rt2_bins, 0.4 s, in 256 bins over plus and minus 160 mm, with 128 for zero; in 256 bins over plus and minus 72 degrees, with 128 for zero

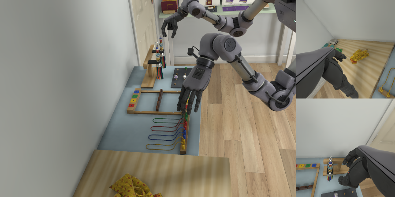R 542 -420 310, 25 27 -93, 72 -69 -1, 39, tips 15 20 124, 23 74 125, 5 74 125, -11 40 66, -27 38 59. L 560 266 330, 9 0 -100, -67 -74 -6, 96, tips 15 12 123, 26 -105 124, 5 -106 125, -16 -106 122, -40 -102 103. Base. Camera 711 1066 934, 0 -82 -58, -99 8 -11

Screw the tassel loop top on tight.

0 120 125 127 133 128 113 150 128 128 128 128 128 128 128 128 128 128 128 128 128 128 128 128 128 128 128 128 128 0 128 128 128 128 128 128 128 128 128 128 128 128 128 128 128 128 128 128
